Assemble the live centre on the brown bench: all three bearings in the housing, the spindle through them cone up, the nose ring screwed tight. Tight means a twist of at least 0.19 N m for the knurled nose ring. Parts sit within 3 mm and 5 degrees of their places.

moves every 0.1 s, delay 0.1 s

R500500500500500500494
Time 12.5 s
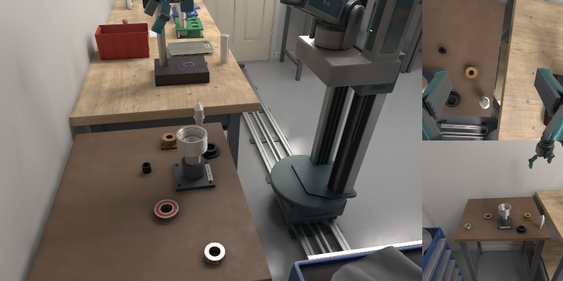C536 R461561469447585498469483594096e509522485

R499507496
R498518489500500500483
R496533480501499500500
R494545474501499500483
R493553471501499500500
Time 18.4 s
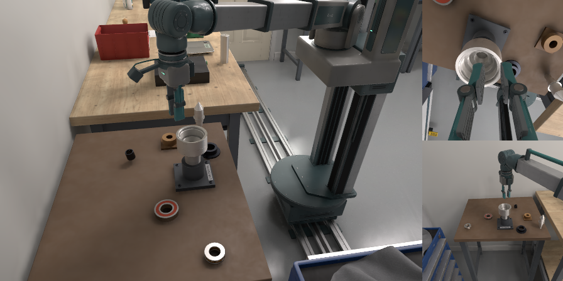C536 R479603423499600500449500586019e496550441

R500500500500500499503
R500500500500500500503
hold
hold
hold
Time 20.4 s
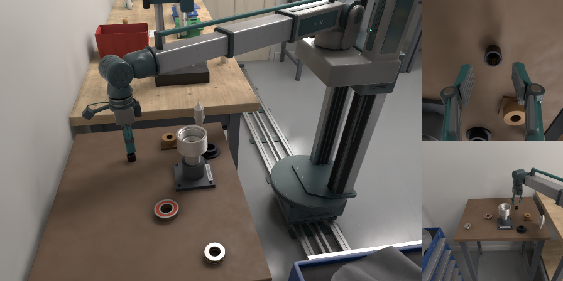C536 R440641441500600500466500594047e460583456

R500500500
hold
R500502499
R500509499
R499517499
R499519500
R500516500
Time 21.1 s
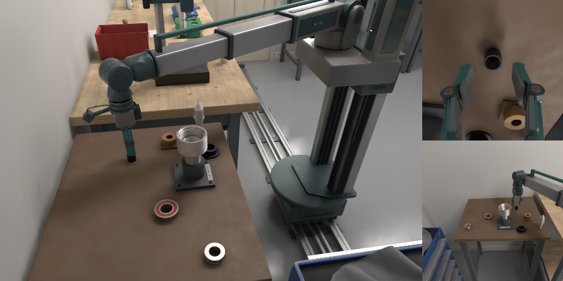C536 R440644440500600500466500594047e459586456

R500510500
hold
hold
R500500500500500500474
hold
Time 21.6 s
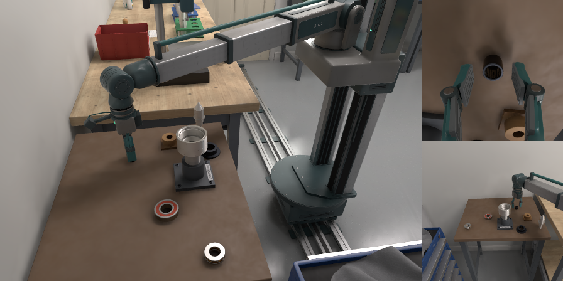C536 R439648440500600500466500594047e459590456

hold
hold
hold
hold
R500500500500500500494
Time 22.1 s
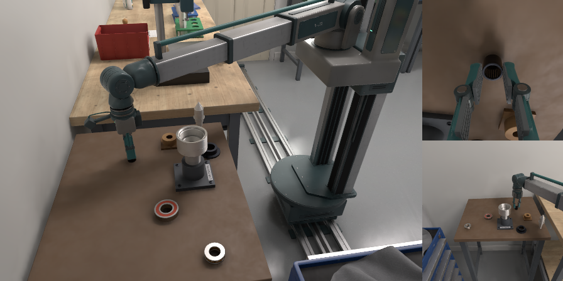C536 R439648440500600500466500594025e459590456

hold
hold
R501487500
R502472500500499500500
R507455498500497500500
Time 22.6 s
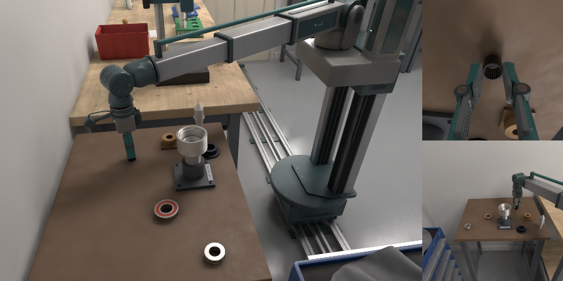C536 R439646440500600500466500594025e459589456

R513446495500496500500
R522443491500495500500
R529445488500495500500
R536450486500495500500
R541454485501495500500
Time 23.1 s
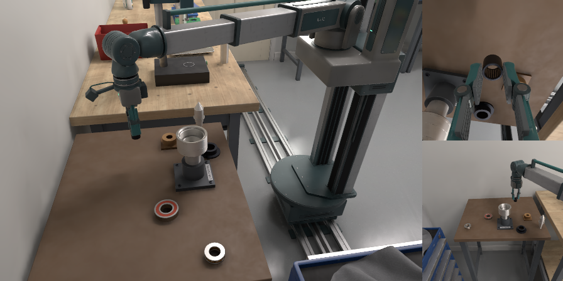C536 R448622437500600500460500591025e466569453

R546459483501495500500
R548464482500496500500
R552469480500496499500
R554475479500495499500
R555484478500495499500
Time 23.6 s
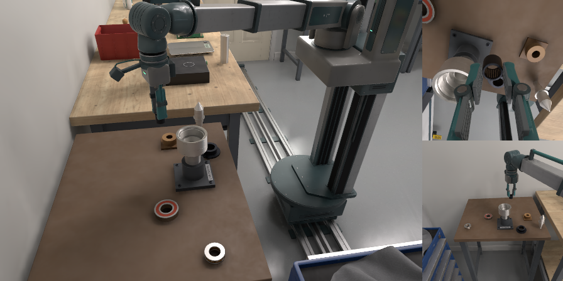C536 R469605429500600500453500588025e485553447

R552494479500495500500
R539506485
R525514491500498500500
R512513496
hold
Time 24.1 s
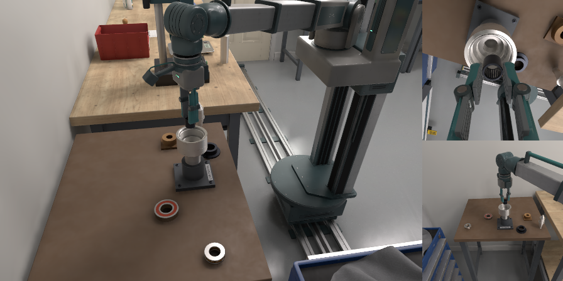C536 R488605422500600500448499585025e504551440

hold
hold
hold
R499513499
R498526499
R498536499
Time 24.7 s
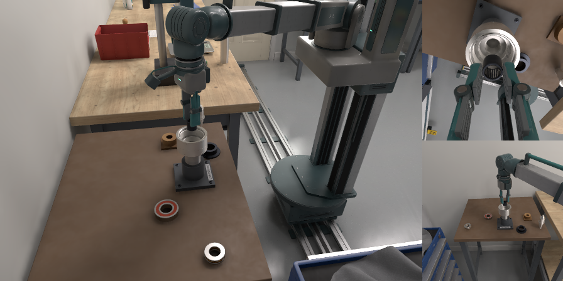C536 R488607421500600500448500585025e505554440

R499535500
R500528501
R500519501
hold
R500504500
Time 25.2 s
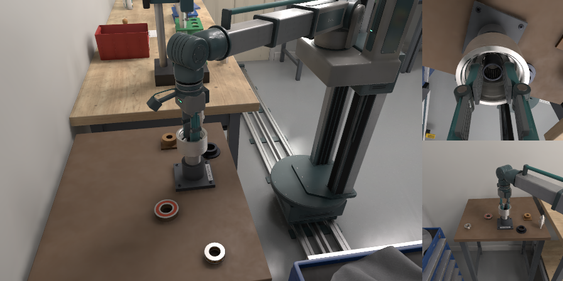C536 R488621421500600500448500585025e504566440

hold
hold
R500500500500499500510
R500500500500499500504
hold
hold
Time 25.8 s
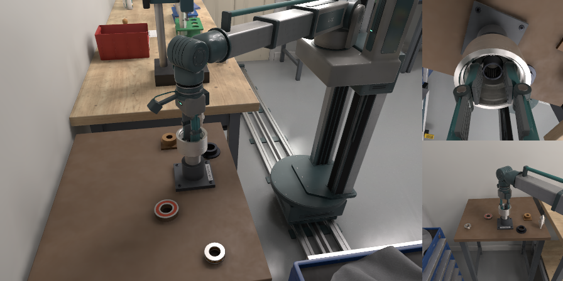C536 R488621421500600500447500585029e504567440

hold
hold
R500487500
R500474498500500500507
R502463490500499500500
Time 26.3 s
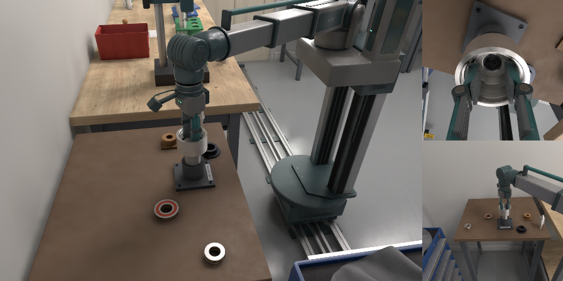C536 R488619421500600500447500585029e504566440

R505463480500498500517
R509477463500496500500
R512496450500496500520
R513512443500495500500
R513521442500495500515
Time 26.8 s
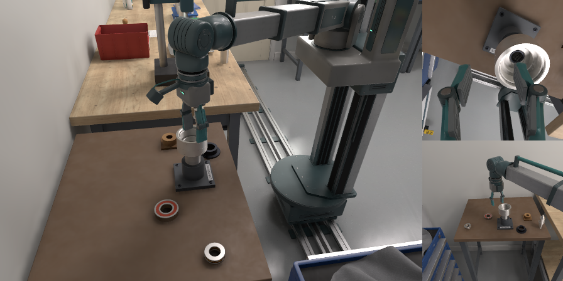C536 R491609407500600500444500583056e506555429

R513526444500495500500
R513529445500495500505
R513531447499495500500
R513533447499495500500
R512535449500496500500
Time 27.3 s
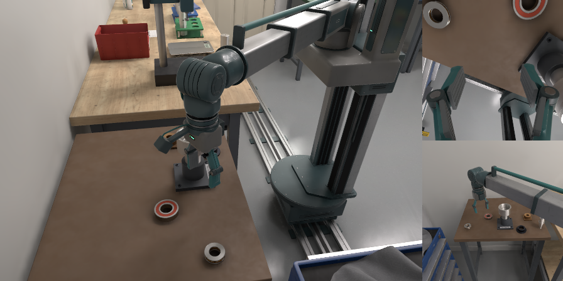C536 R497621382500600500437500578067e510565405

R512537450500496500500
R511538453500495500500
R510537457499495500500
R508533467499496500500
R505526478
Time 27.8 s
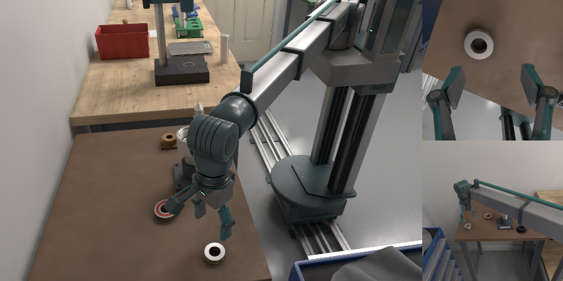C536 R502638361500600500432499573067e514580384

R503516489
hold
hold
hold
R500509499
R500517499
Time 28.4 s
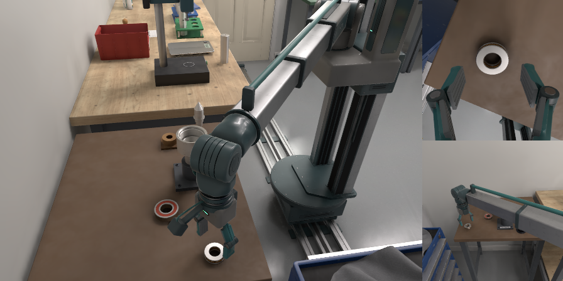C536 R503644357500600500431500572067e515586378

R500521499
R500517500
R500510500
hold
hold
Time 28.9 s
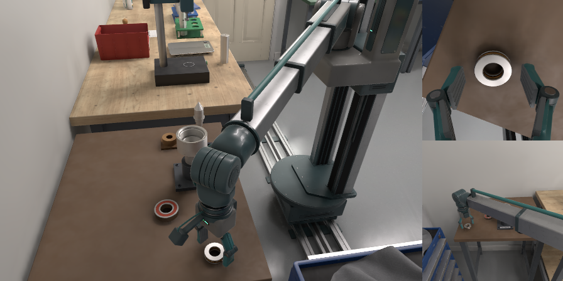C536 R503651356500600500431500572067e515593378

R500500500500499500473
hold
hold
hold
hold
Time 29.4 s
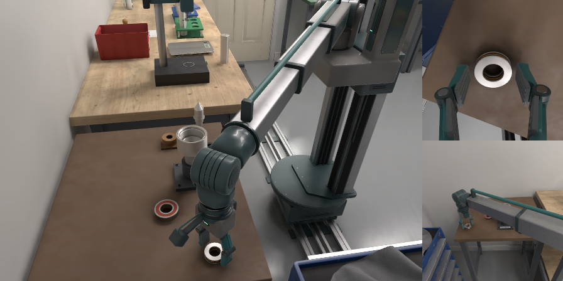C536 R503651356500600500430500572050e515593378

hold
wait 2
R500487501500501500490
R499473504
R497457513500503500500
R495451524500504500500
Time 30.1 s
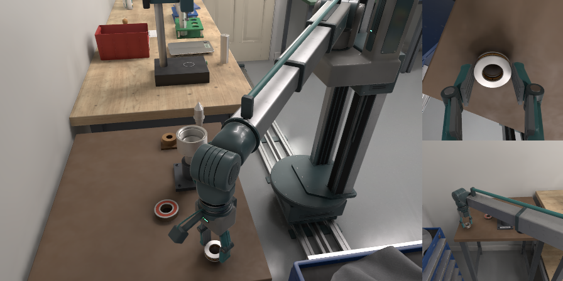C536 R503647357500600500431500572046e515589379

R492450534500505499500
R491454542500504499500
R489458547500504500500
R488462550500505500500
R488465552501505500500
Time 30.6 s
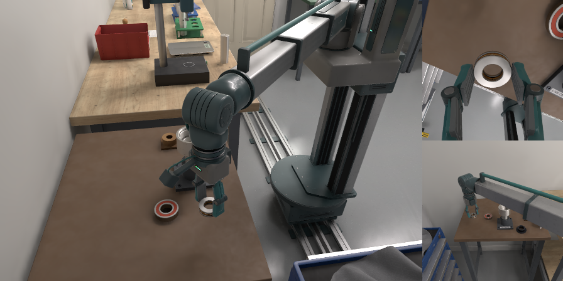C536 R499626372500600499436501576046e512570393

R487468554501505500500
R487471555501504500500
R487474556500505500500
R487478558500505500500
R487482559500505500500
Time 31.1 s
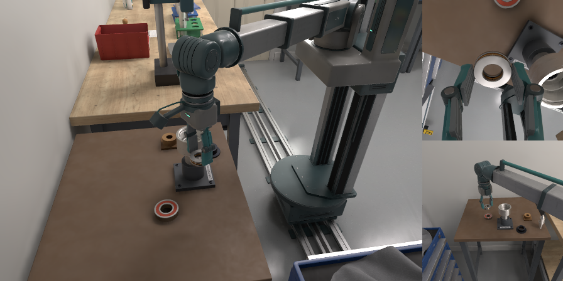C536 R494612396500600500442500581046e508558416

R487492557500504500500
R488502551500504500500
R492513535
R496519518501502500500
R499516505
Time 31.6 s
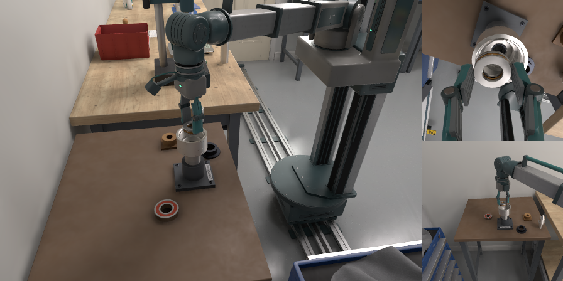C536 R488609420500600499447501585046e504556439

hold
hold
hold
R500504500500500500509
R499507500
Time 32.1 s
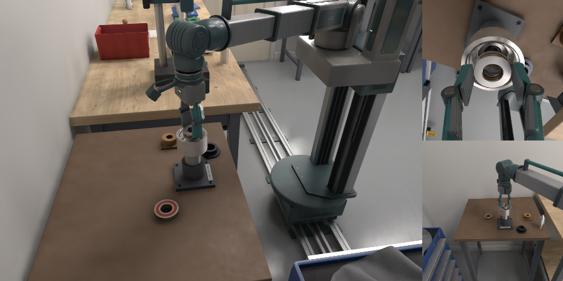C536 R488613421500600500448500585046e504559440

hold
hold
hold
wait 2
R501500500
hold
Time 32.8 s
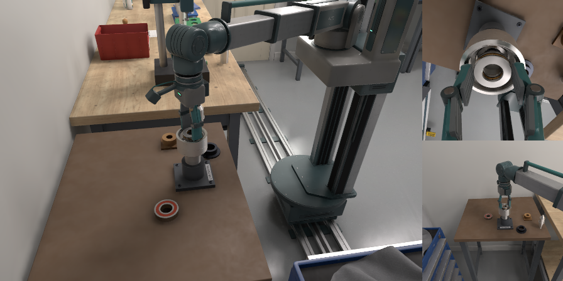C536 R488615421500600500448500585047e504561440

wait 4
R499499500
hold
hold
hold
R500500500500500500533
hold
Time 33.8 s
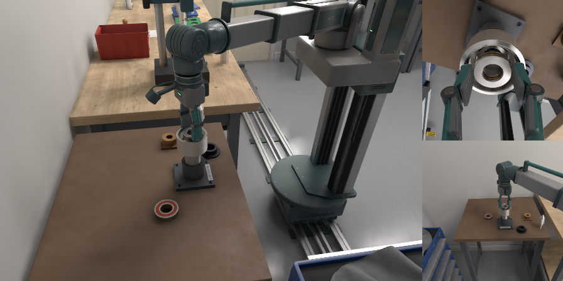C536 R488615421500600500448500585047e504561440

hold
hold
hold
hold
hold
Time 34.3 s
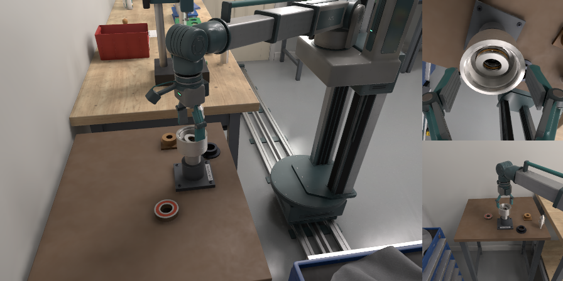C536 R488615421500600500448500585080e504561440

hold
R497499500500500500460
R494497499500500500460
R494497499500500500460
R497499499500500500460
R499504499500500500460
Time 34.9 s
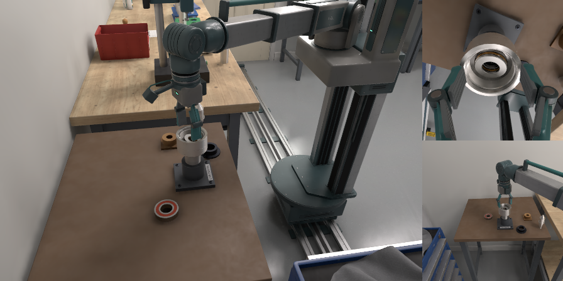C536 R486614421500600500448500585060e503560440

R500507500500500500460
R500508500500500500468
R500507500
R500506500
R499505500
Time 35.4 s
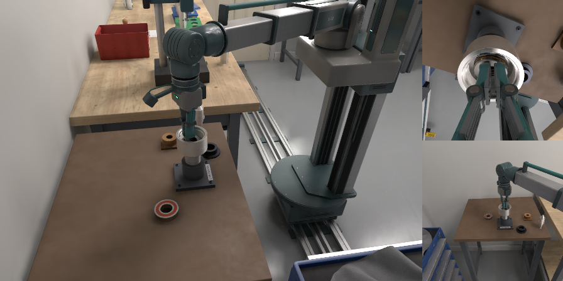C536 R486617421500600500448500585004e502563439

R498504499
R498503499
R498502499
hold
hold
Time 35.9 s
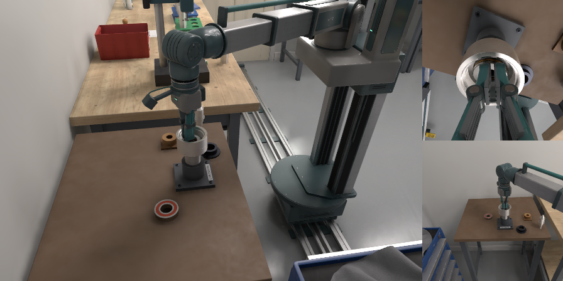C536 R485618421500600500448500585004e502564439

R500501500
hold
hold
R499503500
R499504500
hold
R499504500
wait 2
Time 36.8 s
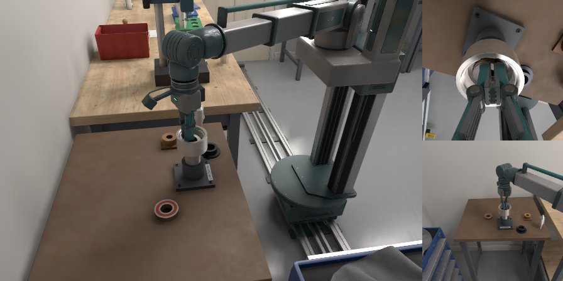C536 R485618421500600500448500585003e502564439

R497504500
R496504500
hold
hold
hold
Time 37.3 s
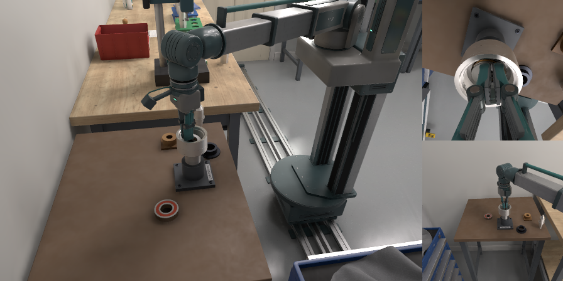C536 R485618421500600500448500585003e501564439

hold
R498504500
R498504501
R498504501
hold
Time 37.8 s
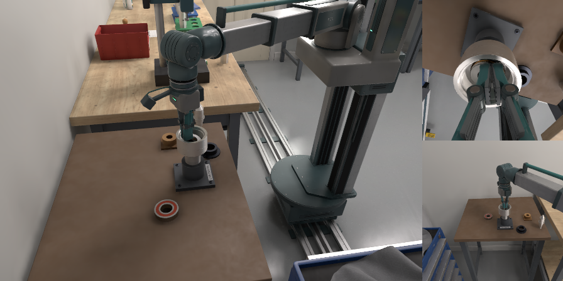C536 R485619421500600500448500585003e501564440

hold
hold
R500501500
R501499500500500500494
R503498500
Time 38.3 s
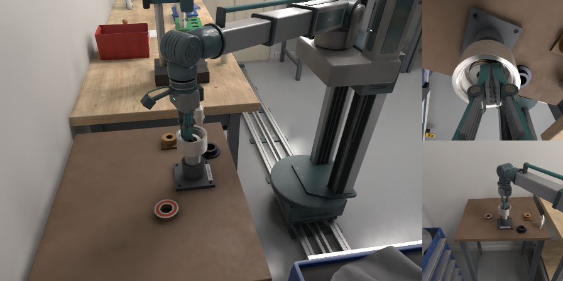C536 R484619422500600500448500585002e501564440

R504499501500503500500
R504499501500521500500
R502500501500542500500
R500500500500556501500
R500500500500558501500
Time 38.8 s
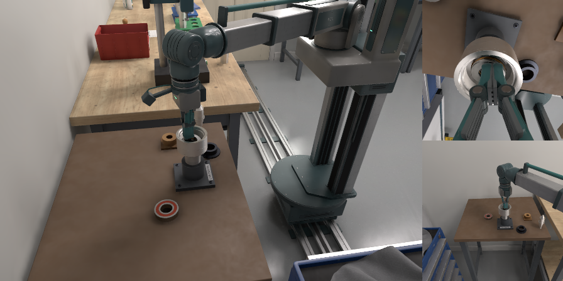C536 R486618422500600500469500595000e502564440

R500501500500541500500
R500503500
R498504501500506500500
R498504501
R497505501
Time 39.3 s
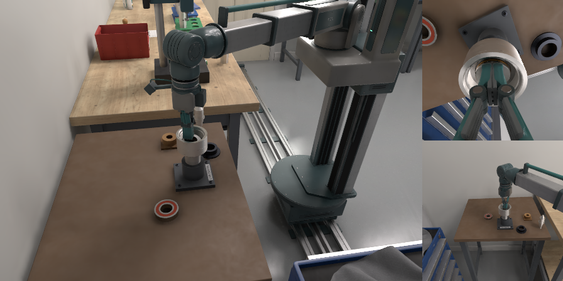C536 R486619422500600500523500597000e502564440

R496506501
hold
hold
R495506501
R493506501
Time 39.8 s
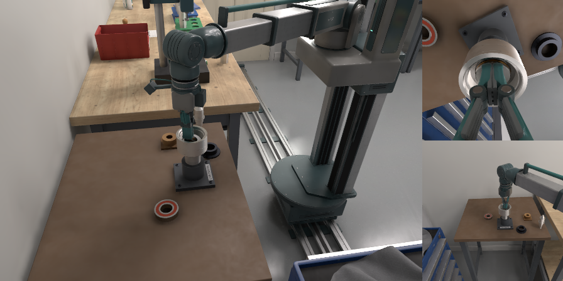C536 R486619422500600500523500597000e502564441

hold
hold
R497506501
hold
hold
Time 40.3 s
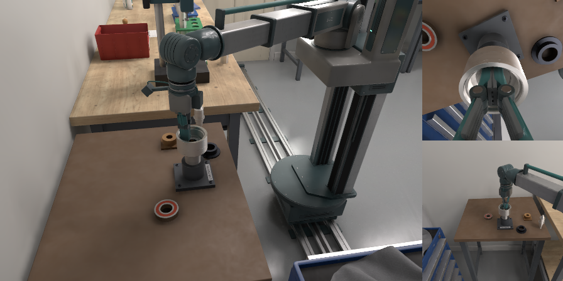C536 R484620422500600500523500597000e500565441

R501487499
R502474497500498500510
R499468487499493503507
R493473476497487506524
R488484467495484509500
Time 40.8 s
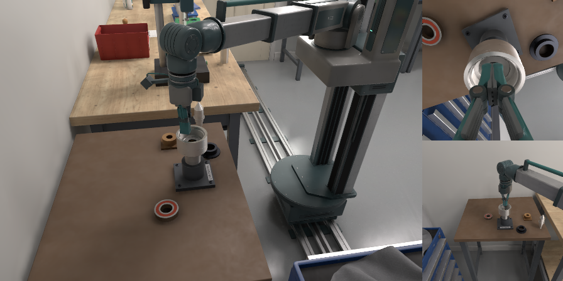C536 R484613421499600500520501598000e501559440

R485494464493484512538
R487501465492484515500
R489506466492485516540
R490511468493486517533
R490516469493486517537
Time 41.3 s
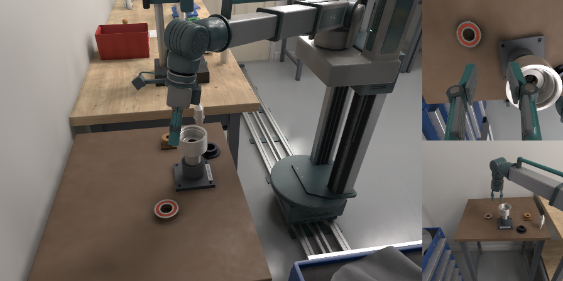C536 R478610406481598488494511599045e505558432

R490522471494485517500
R491528472496484517500
R492537475500483514500
R493544478504481511500
R495549483506481508500
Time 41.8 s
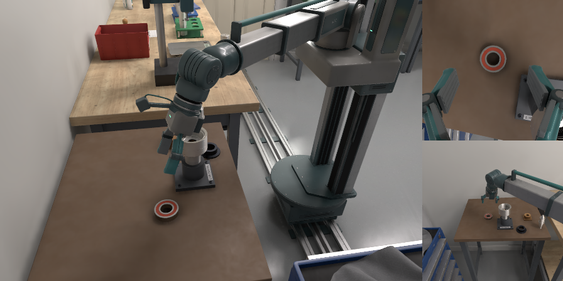C536 R474621393462589475468513594082e510571427

R497549489507481507500
R499543494506486505500
R500533498504491503500
R500519499
R500509500
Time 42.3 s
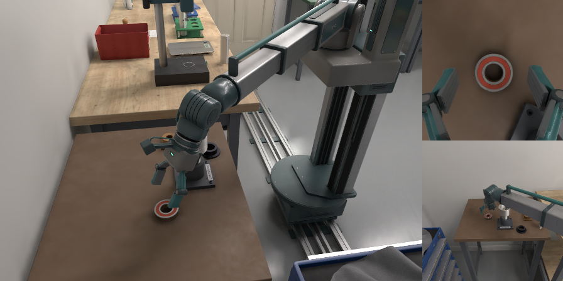C536 R472641387460588473445500583082e510590423

R500502500500499500500
hold
hold
R499509500
R499518500
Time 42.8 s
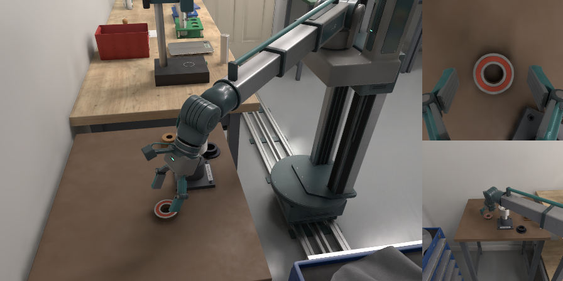C536 R472643387461588473443500582082e510592423

R499522500
R499518500
R500511500
hold
hold
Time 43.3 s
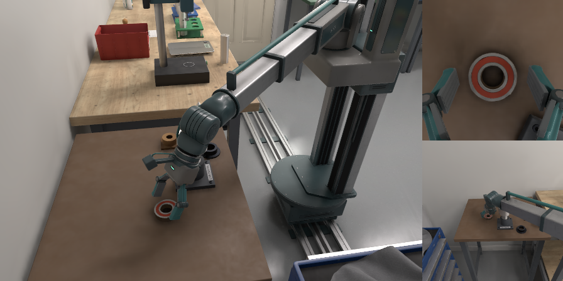C536 R472650387461588473443500582082e509598423

R500500500500500500475
hold
hold
hold
hold
